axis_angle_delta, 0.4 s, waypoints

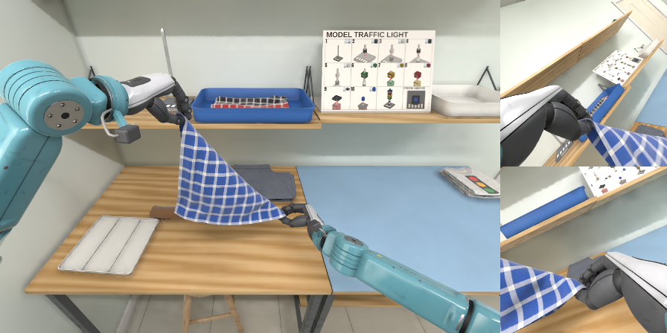R 594 -90 981, 39 83 -41, 91 -42 1, 1, tips 17 42 122, 21 56 123, 4 60 124. L 567 140 1300, 54 -27 -80, -72 35 -60, 0, tips 15 -43 123, 21 -54 125, 4 -54 124. Base. Head 0 34. Camera 127 0 1478, 83 0 -56, 0 -100 0

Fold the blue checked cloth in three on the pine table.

right position: 0.0 -0.3 0.1; rotation: -0.87 -0.22 0.44 1.1; gripper: 0.0; thumb: 0.0 0.3 -0.1; index: 0.0 -0.2 -0.1; middle: 0.0 0.0 0.0
left position: -0.1 0.3 -0.4; rotation: 0.00 0.00 1.00 1.0; thumb: 0.2 -0.9 -0.4; index: -0.1 0.8 -0.3; middle: 0.0 0.2 -0.1
base: 0.1 0.0 0.0
head: 0.1 0.0
